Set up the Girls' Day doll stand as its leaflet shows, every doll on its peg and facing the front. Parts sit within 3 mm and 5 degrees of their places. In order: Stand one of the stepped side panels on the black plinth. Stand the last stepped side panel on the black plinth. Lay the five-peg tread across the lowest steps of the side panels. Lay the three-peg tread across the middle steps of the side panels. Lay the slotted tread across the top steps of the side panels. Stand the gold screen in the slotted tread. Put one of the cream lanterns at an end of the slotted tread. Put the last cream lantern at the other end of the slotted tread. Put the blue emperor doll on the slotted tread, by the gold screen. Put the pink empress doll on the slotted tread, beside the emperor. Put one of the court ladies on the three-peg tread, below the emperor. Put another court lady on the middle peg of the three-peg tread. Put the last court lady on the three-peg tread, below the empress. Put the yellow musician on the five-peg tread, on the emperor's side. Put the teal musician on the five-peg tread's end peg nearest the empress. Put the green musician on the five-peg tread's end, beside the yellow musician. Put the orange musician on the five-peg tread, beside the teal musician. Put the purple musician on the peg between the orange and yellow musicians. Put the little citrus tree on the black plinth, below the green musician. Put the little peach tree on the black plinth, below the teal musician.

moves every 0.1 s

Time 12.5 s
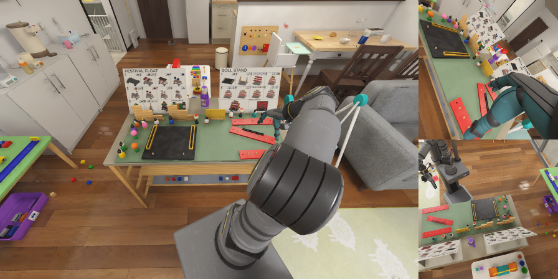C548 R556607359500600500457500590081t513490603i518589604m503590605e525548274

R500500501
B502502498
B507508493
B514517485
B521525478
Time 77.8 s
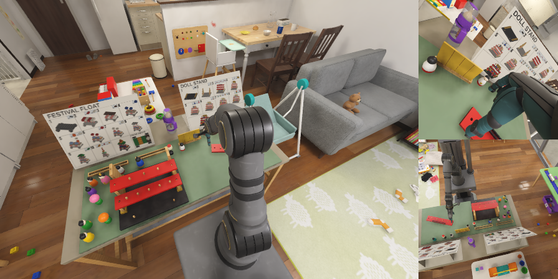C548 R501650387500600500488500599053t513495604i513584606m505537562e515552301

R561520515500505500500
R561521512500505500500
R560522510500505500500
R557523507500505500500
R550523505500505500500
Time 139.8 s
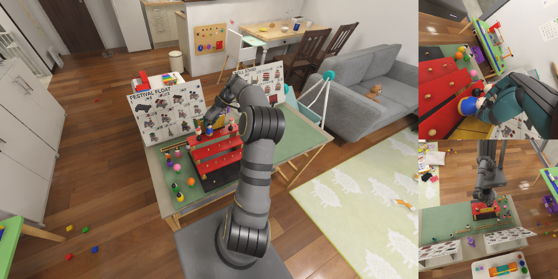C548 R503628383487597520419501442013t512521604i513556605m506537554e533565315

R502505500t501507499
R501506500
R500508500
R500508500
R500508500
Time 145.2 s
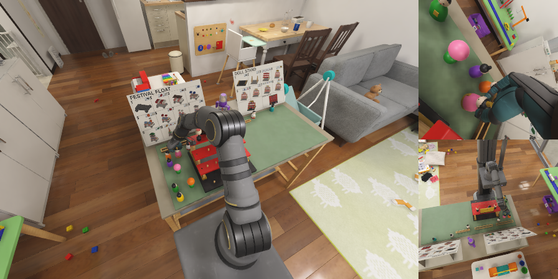C548 R460668379510595530409521465013t513521604i513556605m506537560e513573322

Rt501509498m500500497
hold
hold
R500488500m500500497
R500475500
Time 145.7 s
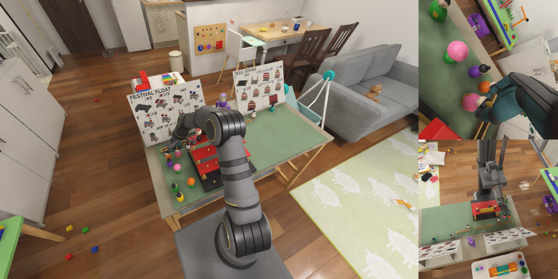C548 R455665383511595530408521466012t513522604i512556605m506537557e507571326

R501459500
R503449500
R506440501500499500500
R509436502
R514434503500498500500
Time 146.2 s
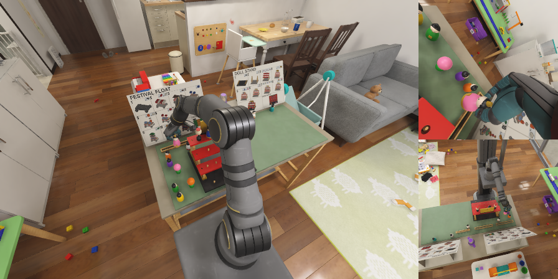C548 R461645379510595531409521465012t513522604i512556605m506537555e515564314

R519435503499497500500
R525437504499496500500
R530440505499496500500
R537444506500495500500
R544450507500495500500
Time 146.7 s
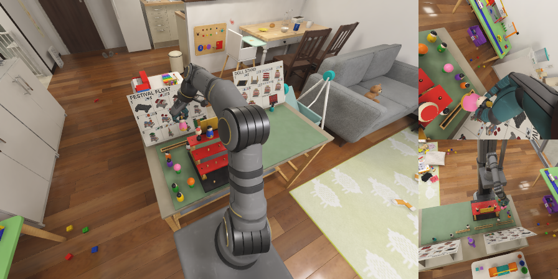C548 R475614381508595531411521459012t513522604i512556605m506537555e520559308

R552458508500494500500
R558467509499493500500
R562479510499492499500
R564492511499491499500
R563507511500492499500
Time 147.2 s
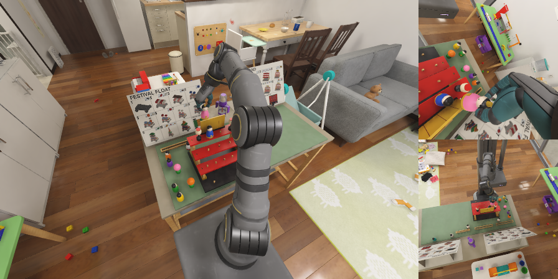C548 R501604385504595531417521448012t513522604i512556605m506537555e527559309

R559521510500493500500
R546532507500494500500
R531539505
R516540503500498499500
R506539502
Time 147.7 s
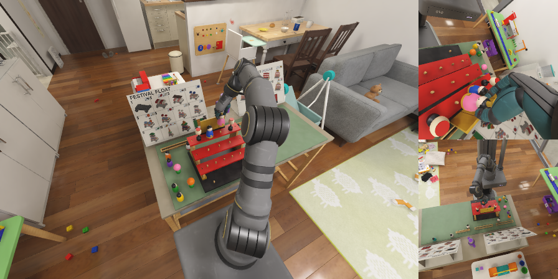C548 R517619388502595531421521443012t513522604i512556605m506537555e533563313

R501534504
R500528505
R500517505
hold
hold
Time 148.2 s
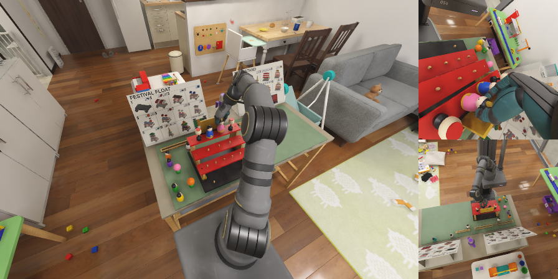C548 R517628389503595531421521443012t513522604i512556605m506537555e534565315

hold
R499502500
R499504499
R499507499
R499508500
R500508500
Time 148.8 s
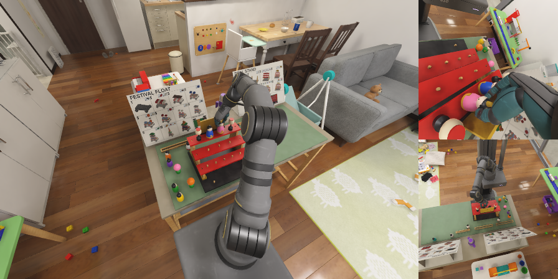C548 R517631389503595531421521443012t513522604i512556605m506537555e534565315

R500508500
hold
hold
hold
Rt499508498m500501499
hold
